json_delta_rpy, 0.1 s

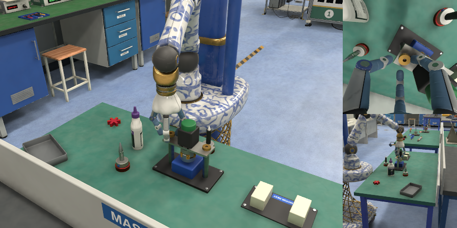R 462 176 135, -1 0 -100, 0 100 0, 39, tips 0 -26 147, 25 19 148, -22 13 147. Base. Camera 1182 667 715, -72 -48 -50, -55 84 -1

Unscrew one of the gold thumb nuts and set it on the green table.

{"arm": {"position": {"x": -4.3, "y": 1.0, "z": 0.1}, "grip": 0.24}}
